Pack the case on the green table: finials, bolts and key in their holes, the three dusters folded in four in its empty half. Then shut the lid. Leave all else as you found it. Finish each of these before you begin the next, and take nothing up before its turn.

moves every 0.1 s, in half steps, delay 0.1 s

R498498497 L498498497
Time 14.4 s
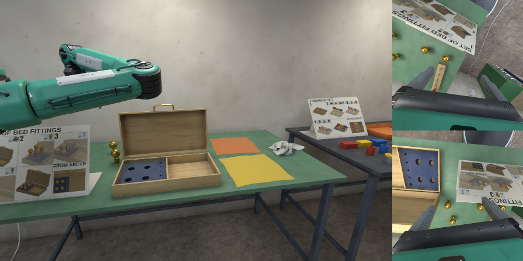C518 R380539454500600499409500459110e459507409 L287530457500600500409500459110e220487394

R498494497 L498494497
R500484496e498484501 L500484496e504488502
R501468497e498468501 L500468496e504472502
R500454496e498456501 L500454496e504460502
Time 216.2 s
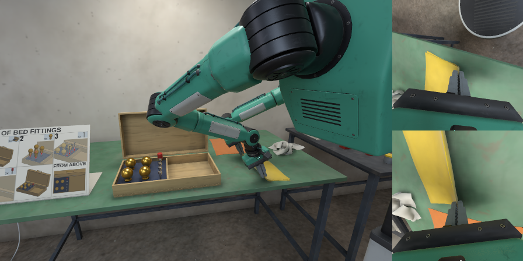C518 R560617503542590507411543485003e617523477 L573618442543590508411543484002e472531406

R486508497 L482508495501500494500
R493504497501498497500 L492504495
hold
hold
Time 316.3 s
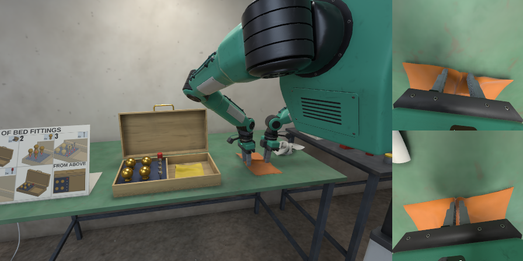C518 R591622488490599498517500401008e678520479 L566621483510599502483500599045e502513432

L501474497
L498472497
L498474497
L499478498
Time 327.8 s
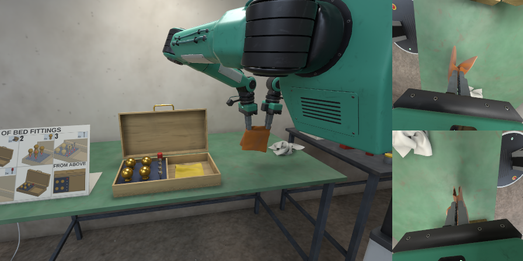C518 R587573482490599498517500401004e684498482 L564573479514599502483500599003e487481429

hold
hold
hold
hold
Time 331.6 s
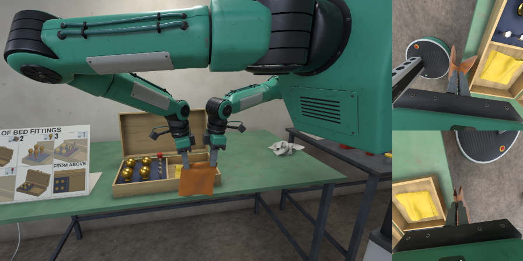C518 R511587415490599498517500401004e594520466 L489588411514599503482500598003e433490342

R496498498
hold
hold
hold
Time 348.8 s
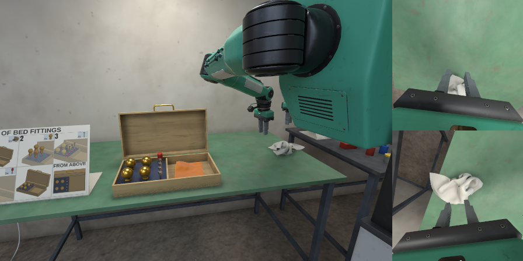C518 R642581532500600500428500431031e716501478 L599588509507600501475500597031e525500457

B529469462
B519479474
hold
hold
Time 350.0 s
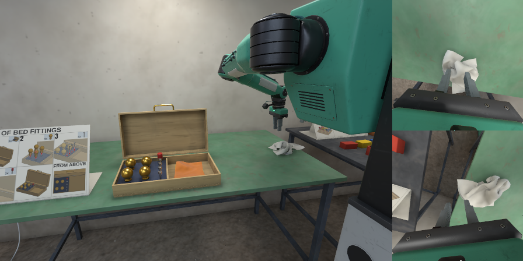C518 R662581539500600500422500437031e731501479 L617588519507600501482500598031e538499474

hold
R501506497e497508502 L501506497e504510500
R498518497e495524503 L498518497e504524500
R498534497e495536503 L498536497e504540500
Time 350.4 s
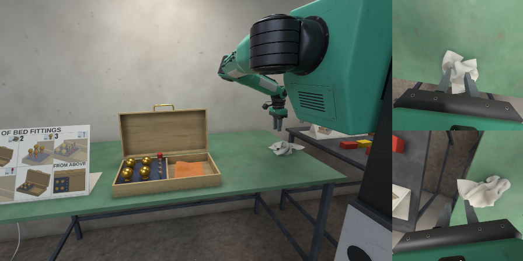C518 R662583539500600500422500437031e731503479 L617590519507600501482500598031e539501474

R499546498e495546503 L499546498e506552498
R499544498e495546503 L499544498e506550498
R499538498e495540503 L499536498e504542500
R499532498e496538505 L498534497e504540500
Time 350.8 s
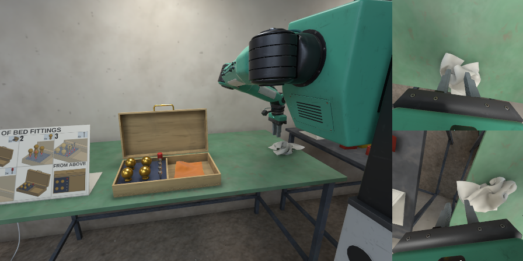C518 R662592539500600500422500437031e731511479 L617599520507600501482500598031e539510474

R498524497e499538503 L498528497e503536501
R498510497 Le500522500
R499500498
hold
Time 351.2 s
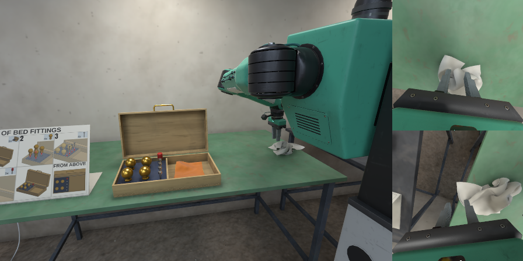C518 R662596539500600500422500437031e731516479 L617603520507600501482500598031e538514474

hold
hold
R502502496498502504524 L498500501500498500495
R507504496495504508500 L498500504500496500500
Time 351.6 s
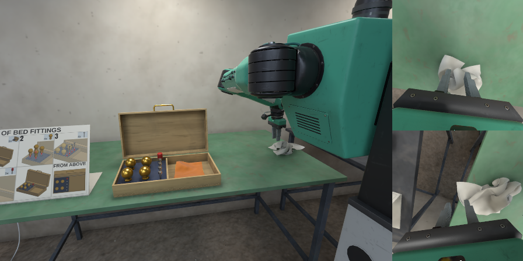C518 R662596539499600499422499437044e731516479 L617603520507600501482500598026e539514474

R511508495491508513500 L499500506500492500500
R513510494489510516500 L498500508501490502500
R515512493490510521500 L497502514499488503500
R516514492488512522500 L498502515499488503500
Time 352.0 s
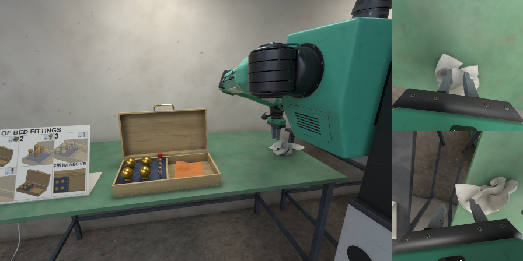C518 R665598538488599493419486443055e734518476 L617603522506600501475500597026e540515474

R516514492486512523500 L498502515500486500500
R517514494486512523500 L495502515500486500500
R516512495486512523500 L495502515501488502500
R515514493486514523500 L498502515499488503500
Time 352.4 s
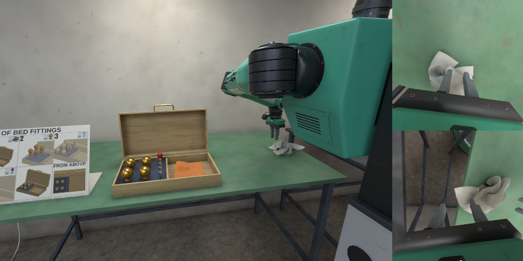C518 R669602537470594484419467452055e737521473 L616604526505600502466500594026e543516474

R512514493486514523500 L500504514499486503500
R509516492487512525500 L497506514501486502500
R505518492487512525500 L497508514501486502500
R502520492489512524500 L497508514500486500500
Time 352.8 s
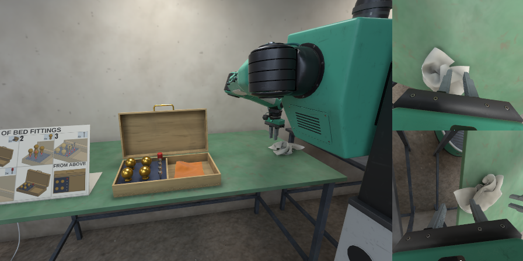C518 R671605536453586479422448464055e738525470 L616606530503600502457500590026e546518474

R497522492490510525500 L500510514498486501500
R495524492490510525500 L500512514498486501500
R490522492492510524500 L500514512501488502500
R491520494492510521500 L499512510501490502500
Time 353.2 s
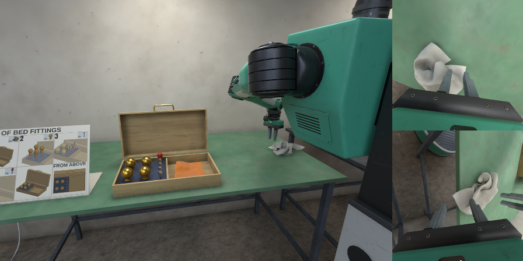C518 R670611535437574477431433474055e738531468 L617609533502600501448500586026e551521473

R491514494494508516500 L498508508500492500500
R494510494496504512500e489514505 L499506506500492500500
hold
hold
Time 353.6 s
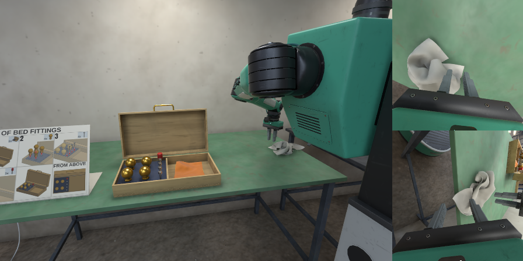C518 R669613535429567477436426479055e737534468 L617611535501600501444500583026e554523472

hold
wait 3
L495496496
hold
hold
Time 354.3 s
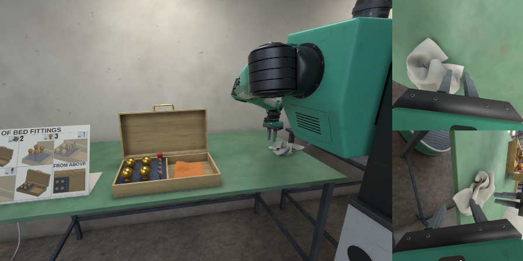C518 R669613535429567477436426479055e737534468 L616610535501600501444500583026e553523473

hold
R495502496 L501504497
R489506493 L501512497
R483512492 L501520497
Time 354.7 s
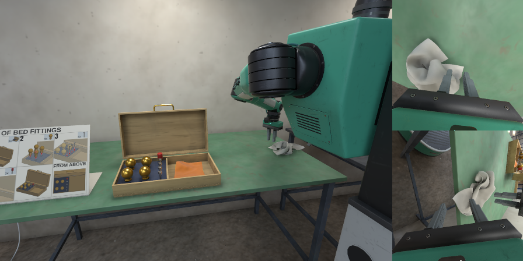C518 R668614534429567477436426479055e737534468 L617612535501600501444500583026e554524472

R480514491 L501524497
R475518490 L501530497e526520493
R474520488 L501532497
R474520488 L501530497
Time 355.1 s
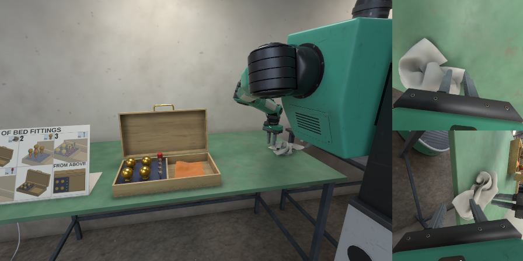C518 R664618533430567477436426479055e735537469 L617618535501600501444500583026e557527471

R477516491 L501528497
R481512493500502500500 L501522497
R487508494 L501514497
L500506496
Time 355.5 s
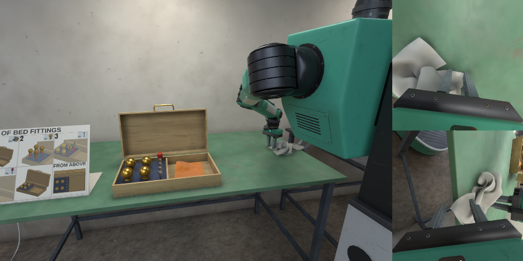C518 R660621532429567478436426480055e734539469 L617623535501600501444500583026e560531470

R497498495
R498498497 L498500497
hold
hold
hold
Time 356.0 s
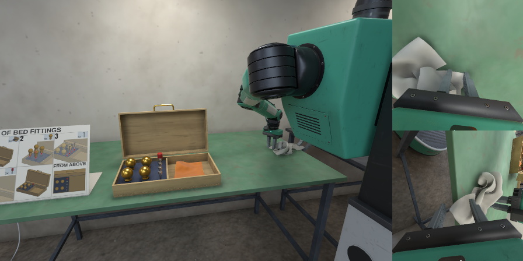C518 R660622531429567478436426480055e734539469 L617623535501600501444500583026e560531470

hold
R500498500
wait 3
L500502496
L501504497
hold
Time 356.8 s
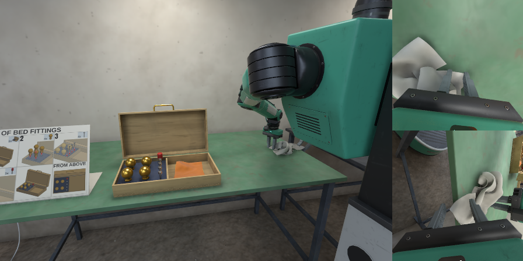C518 R660622532429567478436426480055e733539469 L618623535501600501444500583026e561532469

hold
R499498498
hold
R499498498500500500460 L500504496500500500490
R499498498500500500460 L500504496500500500490
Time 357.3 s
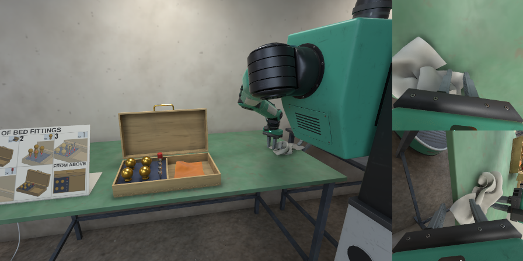C518 R660622532429567478436426480044e733539469 L618623535501600501444500583022e561532469

R499498498500500500460 L498504497500500500490
R499498498500500500477 L498504497500500500492
L498504497500500500493
hold
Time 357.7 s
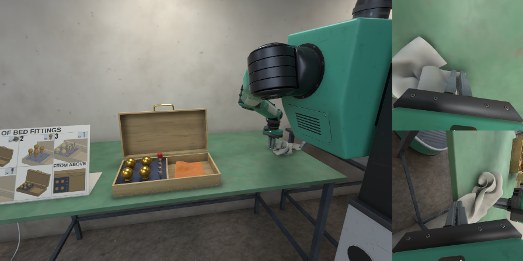C518 R660622532429567478436426480002e733539469 L618623535501600501444500583003e561532469

L496504498502500499495
hold
hold
hold
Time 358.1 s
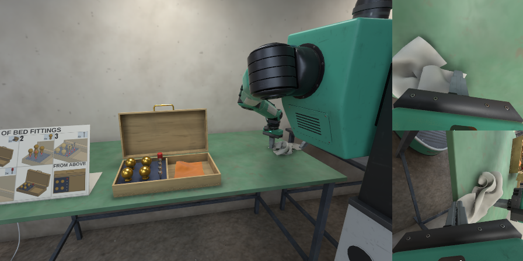C518 R660622532429567478436426480002e733539469 L618623535502600501444500583000e561532469

L495498496
L495490496
L495480496
R498496497 L495472496
L497472495
